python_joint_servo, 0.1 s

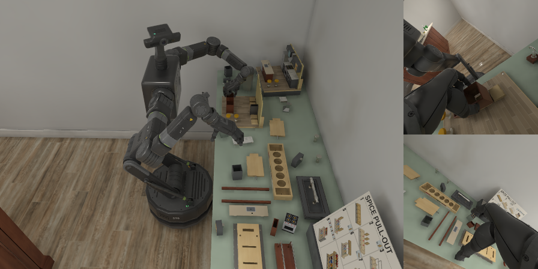R joints -44 88 91 107 92 -98 15, 336 -478 1222, 0 0 -100, 100 0 0, 96, tips 15 -12 123, 21 106 124, 4 106 125, -13 107 122, -28 104 102. L joints 84 46 -99 89 110 -103 -136, 377 268 899, 1 0 -100, 100 0 1, 29, tips 14 -16 124, 15 -76 125, 6 -45 63, -10 -43 56, -22 -42 50. Torso joints 321. Base. Camera 305 -1383 2124, -6 72 -69, 100 5 -3
right.servo_j([-0.776, 1.529, 1.586, 1.872, 1.610, -1.705, 0.264])
right.gripper.move(0.096)
right.move_thumb(0.015, -0.012, 0.123)
right.move_index(0.021, 0.106, 0.124)
right.move_middle(0.004, 0.106, 0.125)
right.move_ring(-0.013, 0.107, 0.122)
right.move_little(-0.028, 0.104, 0.102)
left.servo_j([1.466, 0.801, -1.720, 1.558, 1.924, -1.798, -2.375])
left.gripper.move(0.029)
left.move_thumb(0.014, -0.016, 0.124)
left.move_index(0.015, -0.076, 0.125)
left.move_middle(0.006, -0.045, 0.063)
left.move_ring(-0.010, -0.043, 0.056)
left.move_little(-0.022, -0.042, 0.050)
torso.move(0.321)
base.move(0.000, 0.000, 0.000)

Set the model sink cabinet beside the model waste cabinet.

left.servo_j([1.451, 0.789, -1.721, 1.554, 1.920, -1.781, -2.362])
left.gripper.move(0.014)
left.move_thumb(0.015, -0.034, 0.121)
left.move_index(0.017, -0.057, 0.122)
left.move_little(-0.021, -0.041, 0.051)
